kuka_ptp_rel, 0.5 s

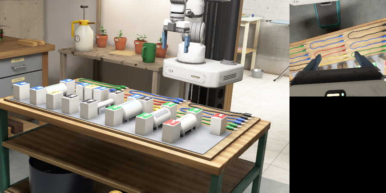R joints -23 4 126 0 50 23, 404 147 1120, 0 0 -100, 0 100 0, 110. Torso joints 585. Base. Camera 1890 1258 1424, -73 -62 -28, -66 75 6

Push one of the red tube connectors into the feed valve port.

PTP_REL {A1 0.06, A2 0.21, A3 -0.17, A4 0.02, A5 0.02, A6 -0.07}
SET_base({forward 11.1, left 0.1, turn_left -0.15})
